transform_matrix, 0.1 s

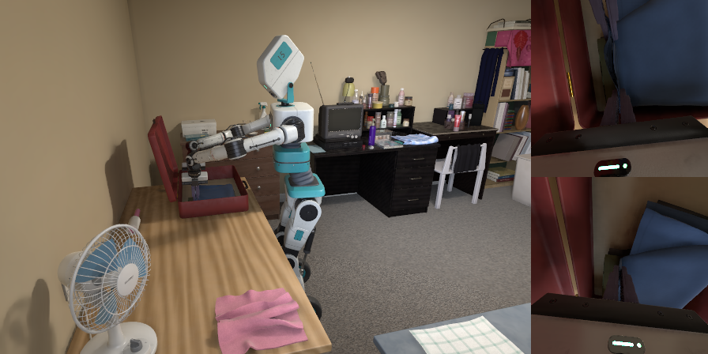R 590 -5 73, -2 28 -96, -98 -19 -4, 5. L 564 130 73, 8 -25 -96, -98 -19 -4, 5. Base. Camera 248 1788 783, -3 -94 -34, -100 4 -2
right matrix: 0.190 -0.982 -0.018 0.590 -0.941 -0.187 0.284 -0.005 -0.282 -0.037 -0.959 0.073; gripper: 0.005
left matrix: 0.170 -0.982 0.083 0.564 -0.950 -0.186 -0.250 0.130 0.261 -0.036 -0.965 0.073; gripper: 0.005
base: 0.000 0.000 0.000

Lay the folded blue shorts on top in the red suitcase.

right matrix: 0.190 -0.982 -0.018 0.590 -0.941 -0.187 0.283 -0.006 -0.281 -0.037 -0.959 0.073; gripper: 0.045
left matrix: 0.171 -0.982 0.082 0.564 -0.950 -0.186 -0.250 0.130 0.260 -0.035 -0.965 0.073; gripper: 0.045
